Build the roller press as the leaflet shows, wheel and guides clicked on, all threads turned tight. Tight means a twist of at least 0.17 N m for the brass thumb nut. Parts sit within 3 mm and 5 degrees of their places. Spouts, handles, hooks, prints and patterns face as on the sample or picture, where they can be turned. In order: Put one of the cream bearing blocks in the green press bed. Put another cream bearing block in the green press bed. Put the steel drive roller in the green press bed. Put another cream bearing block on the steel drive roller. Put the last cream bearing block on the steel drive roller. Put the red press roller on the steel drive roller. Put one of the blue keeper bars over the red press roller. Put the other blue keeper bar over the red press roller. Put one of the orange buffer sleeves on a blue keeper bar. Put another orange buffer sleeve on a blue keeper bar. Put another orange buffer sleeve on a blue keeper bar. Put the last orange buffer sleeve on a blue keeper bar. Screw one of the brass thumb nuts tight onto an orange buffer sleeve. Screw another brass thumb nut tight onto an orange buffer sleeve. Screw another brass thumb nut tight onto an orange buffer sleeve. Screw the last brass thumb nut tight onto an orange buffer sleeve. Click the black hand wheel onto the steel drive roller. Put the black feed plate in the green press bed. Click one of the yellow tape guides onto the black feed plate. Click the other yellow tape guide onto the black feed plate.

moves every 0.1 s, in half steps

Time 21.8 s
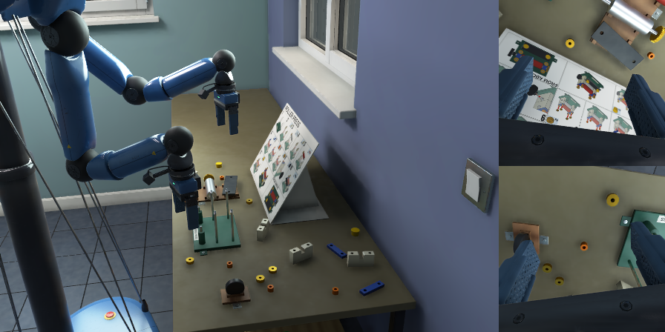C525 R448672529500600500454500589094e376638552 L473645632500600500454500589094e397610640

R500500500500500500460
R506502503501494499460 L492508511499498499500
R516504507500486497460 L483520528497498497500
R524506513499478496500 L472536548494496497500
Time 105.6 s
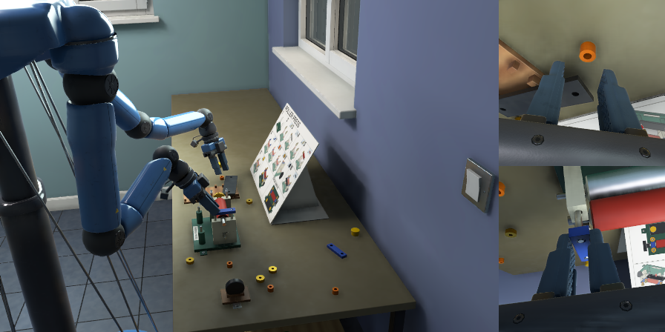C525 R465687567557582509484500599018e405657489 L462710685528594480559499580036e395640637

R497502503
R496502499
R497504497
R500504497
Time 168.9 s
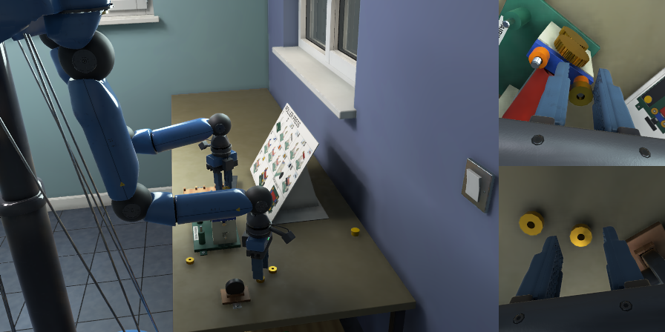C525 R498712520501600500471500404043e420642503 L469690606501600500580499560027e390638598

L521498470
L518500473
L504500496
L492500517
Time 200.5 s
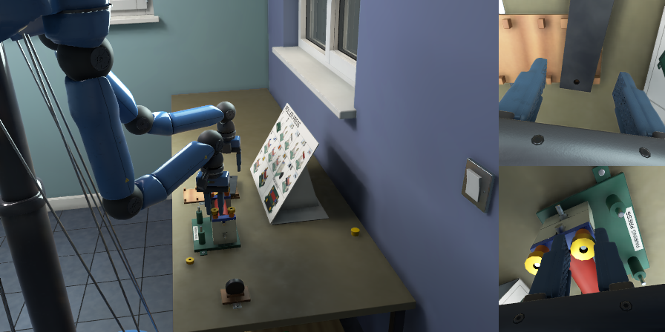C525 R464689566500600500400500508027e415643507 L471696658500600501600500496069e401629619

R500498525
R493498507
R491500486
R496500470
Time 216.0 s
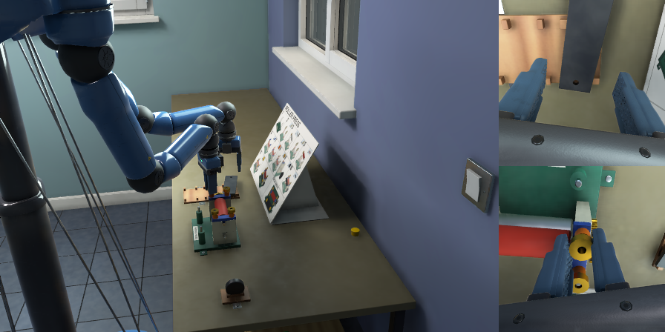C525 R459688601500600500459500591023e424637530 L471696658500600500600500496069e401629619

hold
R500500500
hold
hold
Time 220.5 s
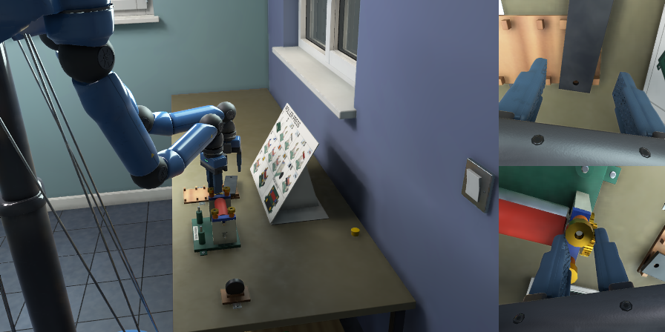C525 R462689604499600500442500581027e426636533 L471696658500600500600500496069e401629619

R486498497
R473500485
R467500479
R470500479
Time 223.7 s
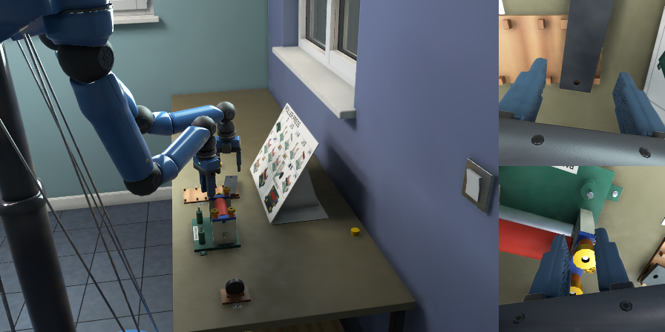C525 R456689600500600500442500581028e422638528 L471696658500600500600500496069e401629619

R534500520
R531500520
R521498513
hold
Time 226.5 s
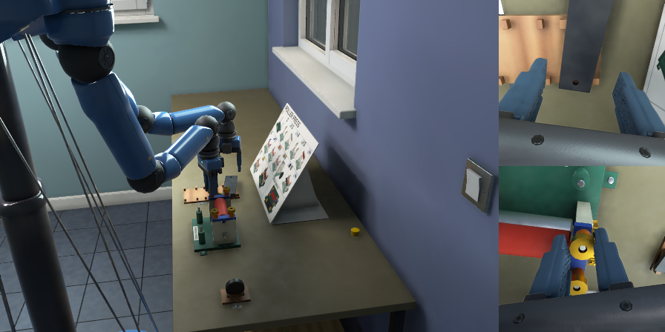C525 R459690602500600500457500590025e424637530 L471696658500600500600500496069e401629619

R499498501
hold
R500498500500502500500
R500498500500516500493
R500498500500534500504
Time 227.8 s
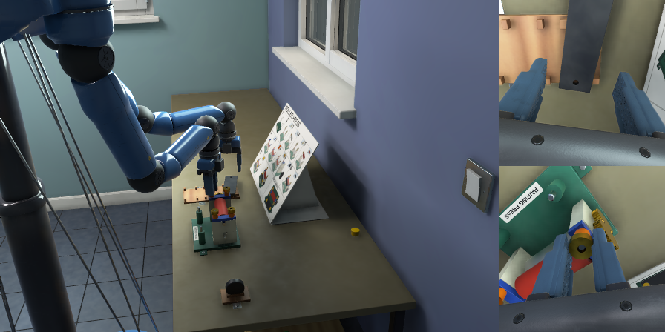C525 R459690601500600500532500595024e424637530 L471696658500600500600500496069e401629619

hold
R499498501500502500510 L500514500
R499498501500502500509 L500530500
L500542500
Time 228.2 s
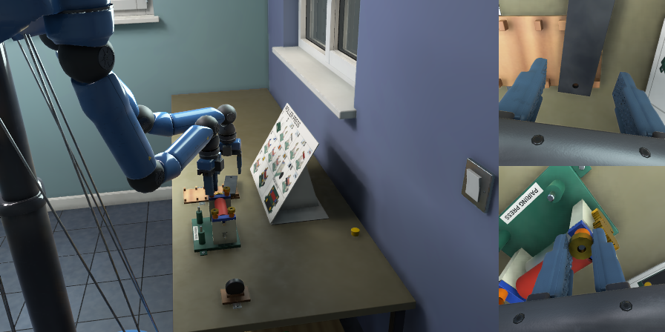C525 R459690601500600500533500595024e424637530 L471700658500600500600500496069e402629620

L499548499
R499500499 L499540499500498500500
R499496499 L500524500
R499476499 L500510500
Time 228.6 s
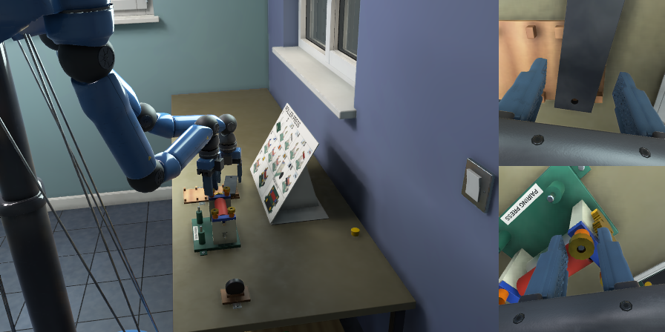C525 R459689602500600500533500594033e424637530 L471708658500600500600500497069e404627621

R501454496500502500538
R504448479504508501500
R508454458507514501500
R515478433511520503500
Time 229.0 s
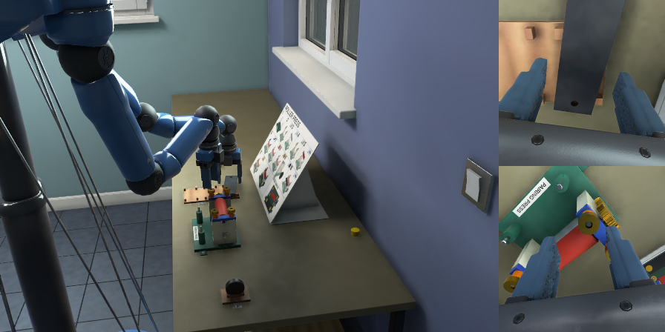C525 R460679597499600503539497592056e423638527 L471709658500600500600500497069e404627621

R521502414514526506500
R522514404516530507500
R522514404517530506500
R522514407516530507500
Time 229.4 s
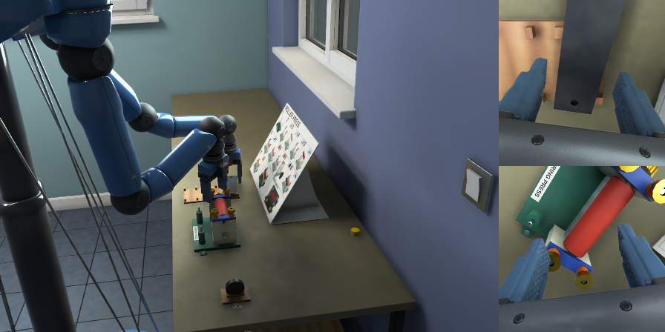C525 R464680577497599516558489581071e416642508 L471708658500600500600500497069e404627621

R521512408514530508500
R521512408516530510500
R521514408516530510500
R522512407514528511500
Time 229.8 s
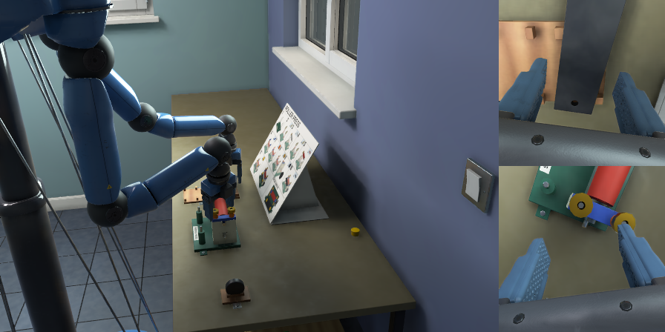C525 R469683556495595529576485563071e405643498 L471708658500600500600500497069e404627621

R522512407514528511500
R522512407513528513500
R522512407514528514500
R523512408513528515500
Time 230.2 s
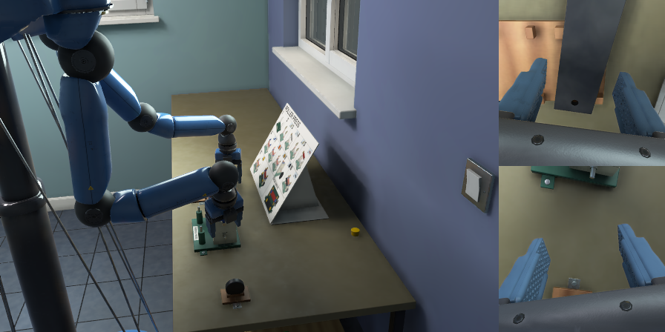C525 R473685538493591540588486546071e399643499 L471708658500600500600500497069e404627621

R522514407514526517500
R523512405514526517500
R523516408513524518500
R518532422509520517500
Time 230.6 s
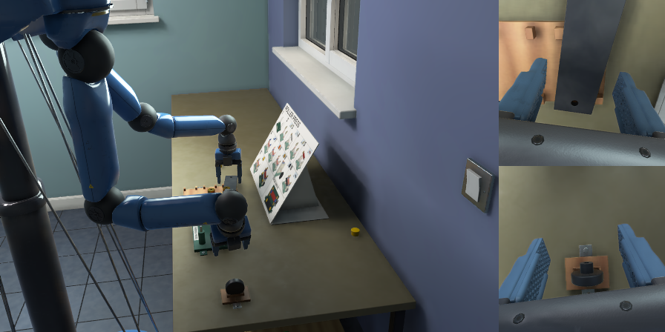C525 R478689515492584554597495523071e406643501 L471708658500600500600500497069e404627621

R514546441507514513500 L500500500
R508548466504508507500
R504540490
R500522500497500500500
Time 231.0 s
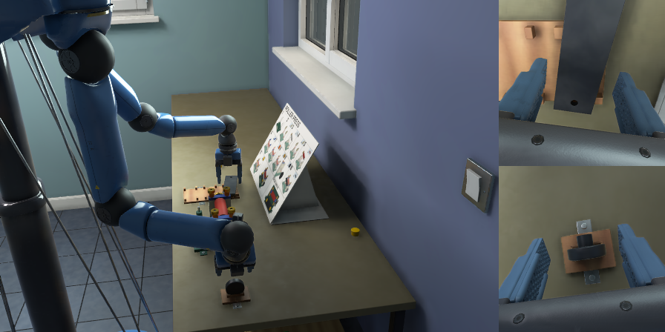C525 R480698506491581559599500515071e411643500 L471709658500600500600500497069e404627621

R500506500
hold
hold
R500518500496500499500
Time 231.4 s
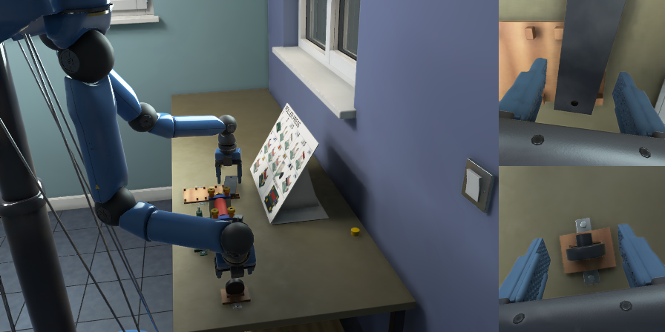C525 R480699506491581558599500516071e411643500 L471709658500600500600500497069e404627621

R497536500493500499500
R497544500
R500544500
R500540500
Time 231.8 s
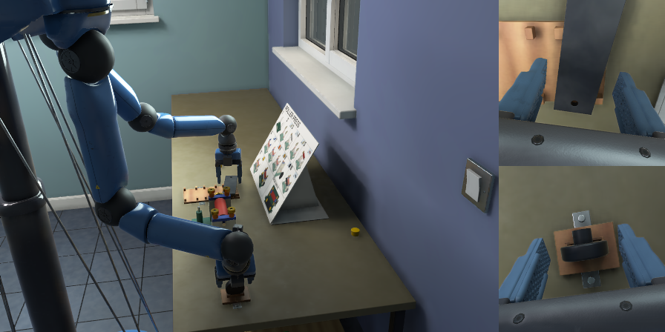C525 R480708506491583555599500516071e411643499 L471709658500600500600500497069e404627621

R500532500
R499518499
hold
R500500500
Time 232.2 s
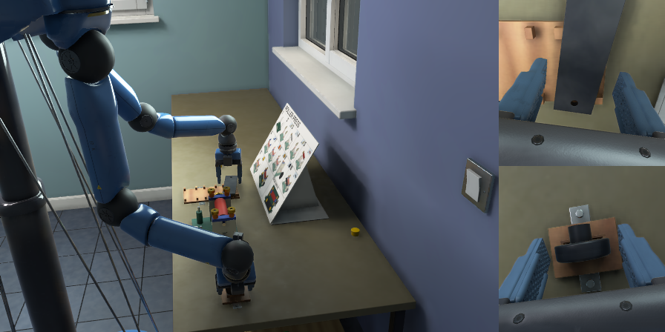C525 R480713506491583555599500516071e412643499 L471709658500600500600500497069e404627621

R500500500500500500471
hold
hold
hold
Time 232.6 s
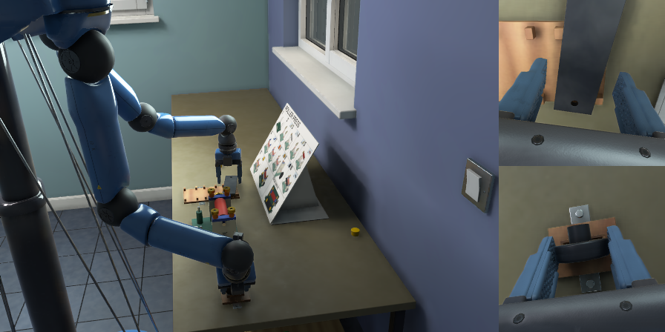C525 R480713506491583555599500516050e412643499 L471709658500600500600500497069e404627621

hold
hold
R500494500
R499474504
R497456514497500500490
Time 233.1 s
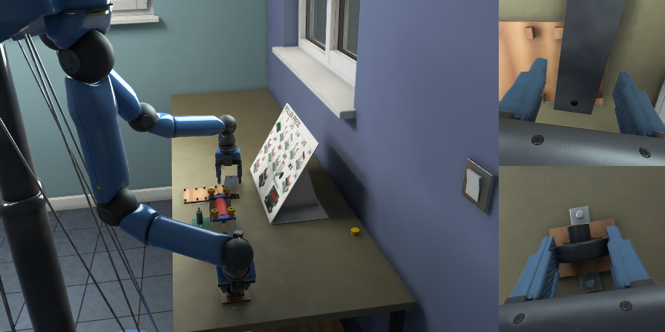C525 R480712506491583555599500516049e412643499 L471709658500600500600500497069e404627621

R493464547
R486482582
R482494598499500499500
R482500603496500499500
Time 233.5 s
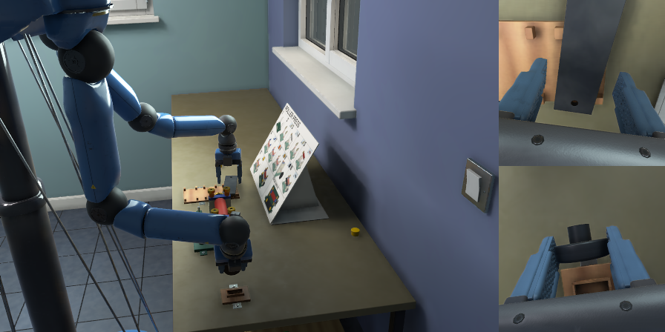C525 R478706522491585553599500516049e404643501 L471709658500600500600500497069e404627621

R484502605
R484502605499500499500
R484500602499500499500
R484504593497500500500
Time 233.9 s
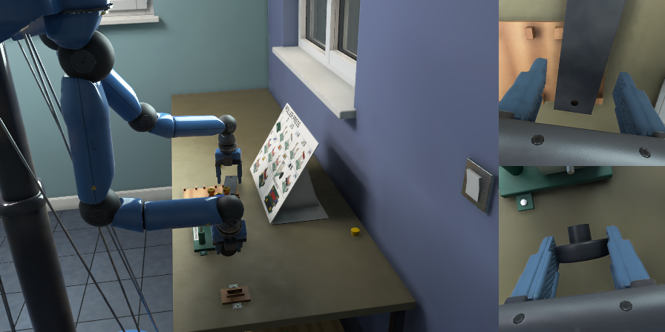C525 R474706545492586550599500516049e402643499 L471709658500600500600500497069e404627621

R489516565
R495524534
R500516511
R501506501
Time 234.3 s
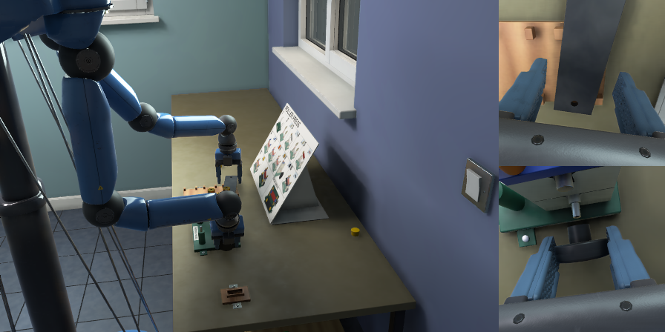C525 R472710554491587549599501516049e404643498 L471709658500600500600500497069e404627621

hold
hold
hold
R499500501
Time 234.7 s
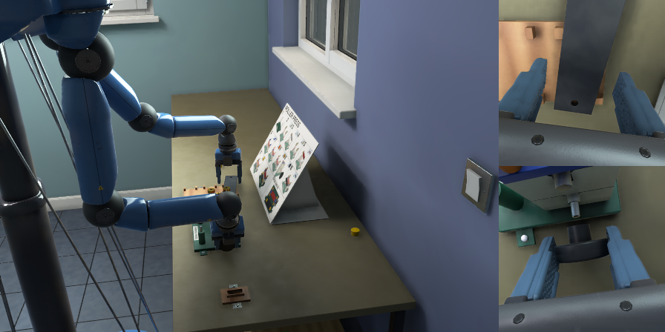C525 R473710554492587549599500516049e404643498 L471709658500600500600500497069e404627621

R499502504499502499500
R499502507
R499500510
R497498511
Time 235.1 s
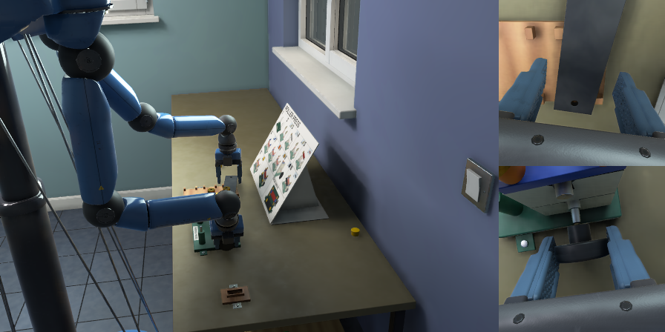C525 R472711556493587549599500515049e404643498 L471709658500600500600500497069e404627621

R497498511
R499498510
R497500509
R497500506
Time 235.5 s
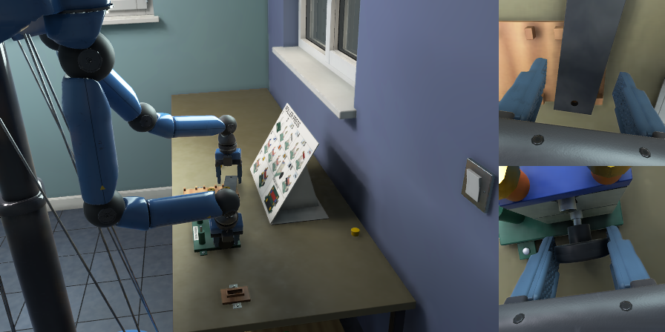C525 R472711558493587549599500515049e404643498 L471709658500600500600500497069e404627621

hold
hold
R499498510
R497498520
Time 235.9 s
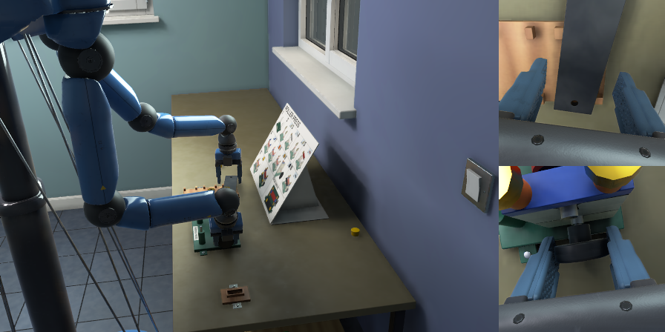C525 R472710559493587549599500515049e405643498 L471709658500600500600500497069e404627621

R496500521
R496500524
R496500530
R495500534504500501500
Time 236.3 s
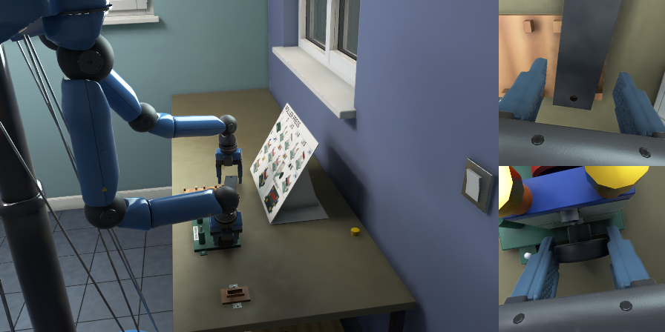C525 R471711560493588547599500515049e405643498 L471708657500600501600500497069e404627620

R495500534
R497500531
R500500517
R501500504
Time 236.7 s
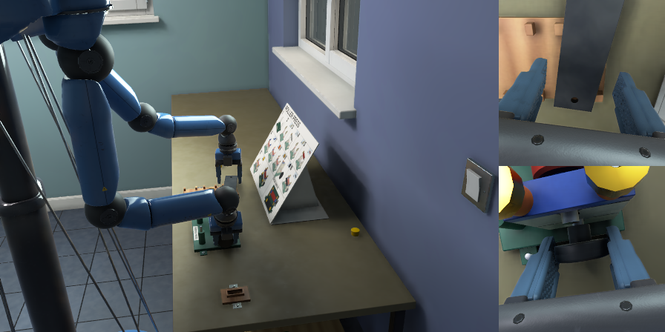C525 R471710560493588547599500515049e405643498 L471708658500600501600500497069e404627620

R503500497
R503500491
hold
hold
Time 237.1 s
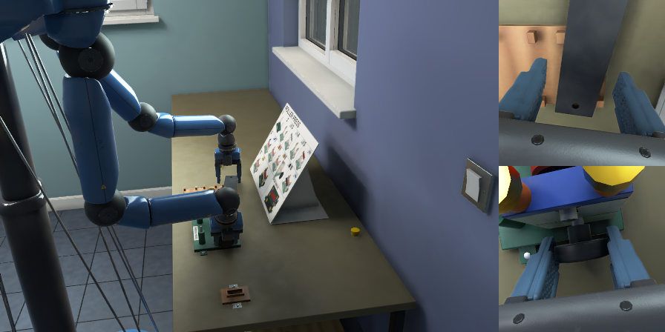C525 R472710560492587548599500515049e405643499 L470709659500600500600500498069e403627621

hold
hold
R500500500501500499511 L501516501
R501500501 L500530503499500499500
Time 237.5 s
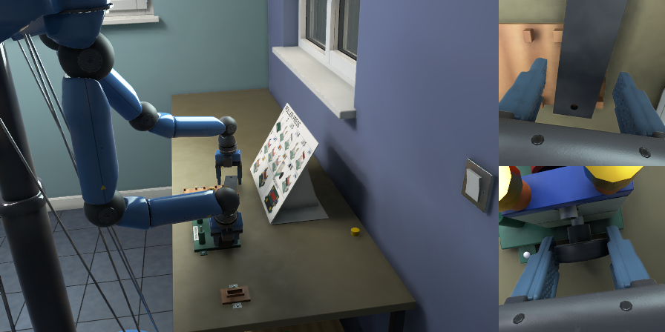C525 R472710559493587548599500515049e405643498 L471711659500600500600500497069e405627621

R501500501501500501500 L501530501
L503526500
L501516499
hold
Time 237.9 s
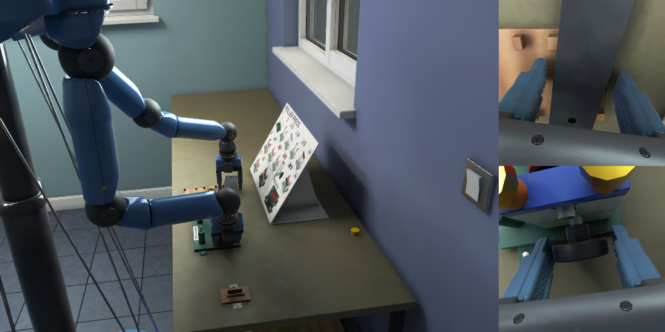C525 R472711559492587549599500515060e405643498 L471716658500600500600500497069e407625623

hold
L499498501500500500475
hold
hold
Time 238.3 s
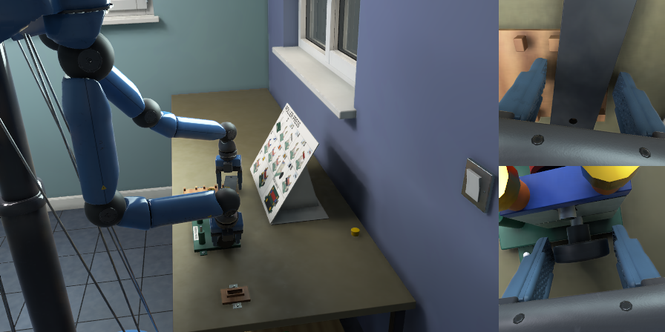C525 R472711560492587549599500515060e405643498 L471716659500600500600500497063e407625623

hold
hold
hold
R500494500
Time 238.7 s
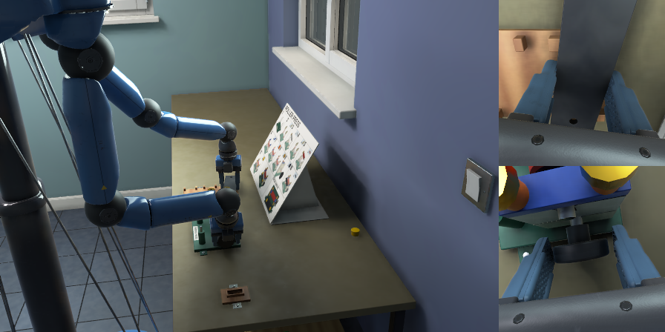C525 R472710560492587549599500515060e405643498 L471716659500600500600500497049e407625623

R500472500 L500500500500500500491
R501450499500498497487
R510438499500492492500
R524438498497484486500 L500496500
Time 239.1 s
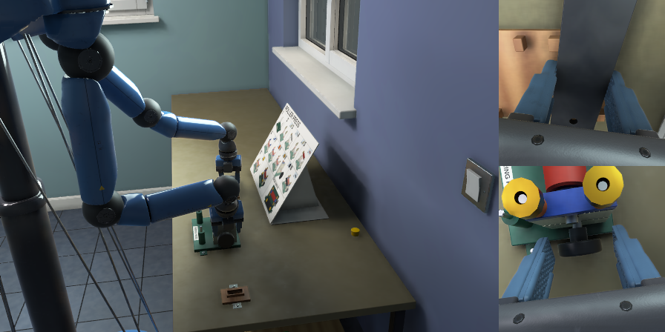C525 R473701559494587549598497518060e404643498 L471716659500600500600500497049e407624623

R537452497497478480500 L500476500
R541466495496474476500 L500450500
R542472497494474475500 L499432499
R541472495493474476500 L499422499
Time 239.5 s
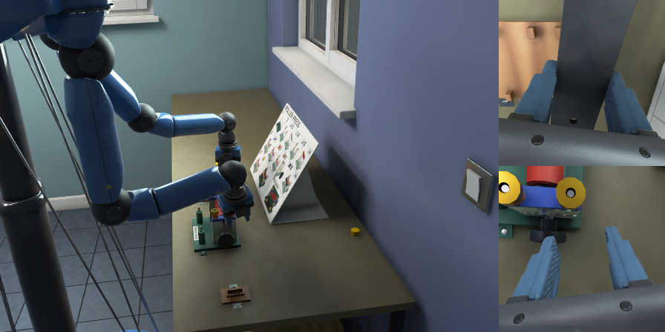C525 R483692558501590544590480538047e408643500 L471704659501600500600499497049e403628621

R541474495493472476500 L500420500
R542474497493472476500 L500422497
R542474497493472476500 L497424489
R541474495491472477500 L494430475
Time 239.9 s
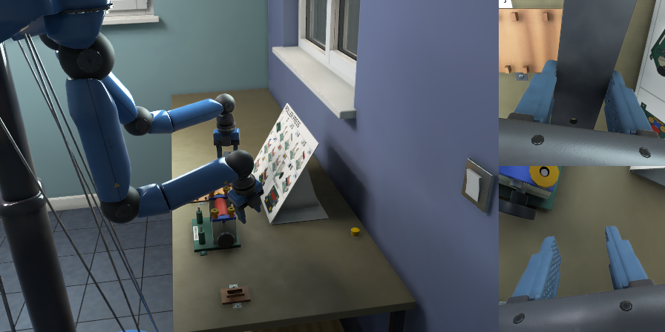C525 R492686557509591540575467558047e414643502 L471687657501600500600499497049e400630619

R541474495491474477500 L487450448500496500500
R542474494491474477500 L480470421500494500500
R542472494490472479500 L475488405499494501500
R541474495489472477500 L475500403499494501500
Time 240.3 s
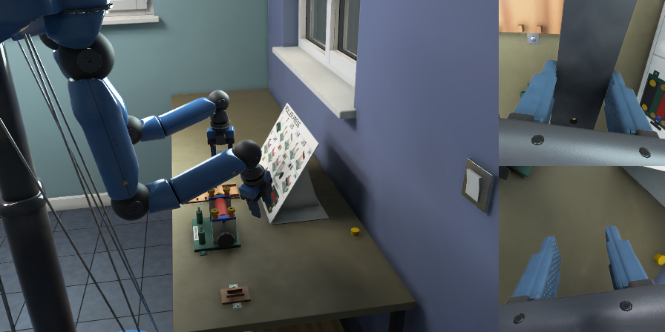C525 R501681556515592536557462573047e420642505 L467681642501600500600499501049e394635611

R541474495489472477500 L475504400499494501500
R541474495487472479500 L475504400500494500500
R542472497487474479500 L474504401500494500500
R541474495489474480500 L475504403499494501500
